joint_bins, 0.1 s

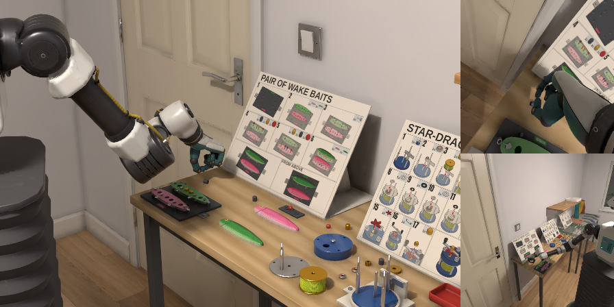R joints 7 34 75 3 -62 63, 433 -563 29, 4 2 -100, 49 -87 0, 0, tips 17 38 104, 21 53 106, 6 44 66, -10 41 58, -22 41 52. Torso joints 443. Base. Camera -1388 -243 837, 91 -19 -38, -22 -98 -2

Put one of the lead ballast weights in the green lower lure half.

120 133 132 137 139 130 34 128 128 127 128 128 128 128 128 129 128 128 128 128 128 128 128 128 128 128
